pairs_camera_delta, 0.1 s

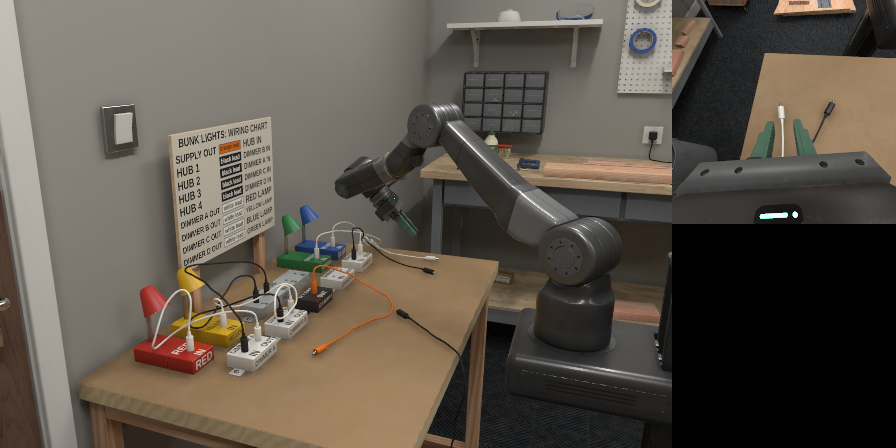R 219 22 1697, 66 75 6, -21 26 -94, 26. Base. Camera 567, -1 -96 -27

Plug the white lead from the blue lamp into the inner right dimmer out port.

position x=+11 y=+26 z=+11 rotation rx=+0.1 ry=-0.9 rz=-2.2 | base forward=+0 left=+0 turn_left=+0.0
